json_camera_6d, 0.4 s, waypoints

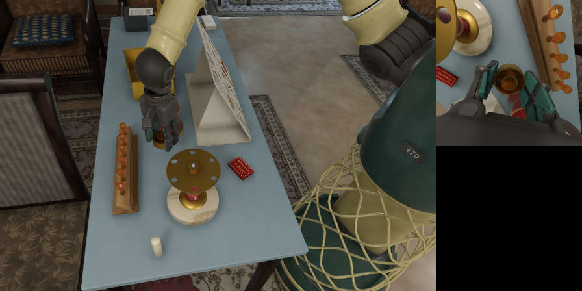R -159 -23 806, -8 64 76, -87 -42 26, 53. Base. Camera 747, 7 -65 -76
{"arm": {"position": [-0.159, -0.023, 0.806], "rotation": [-0.488, 0.640, -0.593, -0.869, -0.418, 0.264], "gripper": 0.053}, "base": [0.000, 0.000, 0.000]}

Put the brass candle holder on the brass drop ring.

{"arm": {"position": [-0.130, -0.041, 0.773], "rotation": [0.083, 0.765, -0.639, -0.994, 0.014, -0.112], "gripper": 0.043}, "base": [0.000, 0.000, 0.000]}
